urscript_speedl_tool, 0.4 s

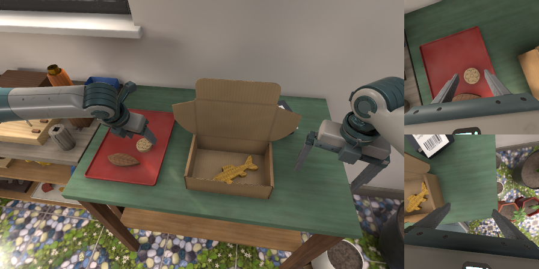R 305 546 307, 0 100 0, 91 0 -42, 128. L -224 611 498, 11 94 32, 95 0 -32, 78. Camera 665, -2 77 64, 100 3 0

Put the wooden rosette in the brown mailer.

speedl(in_tool([0.000, 0.000, 0.000, 0.00, 0.00, 0.00]), a=5) # right
rq_move(0) # right
speedl(in_tool([-0.015, 0.000, 0.042, 0.00, 0.00, 0.00]), a=5) # left
rq_move(101) # left
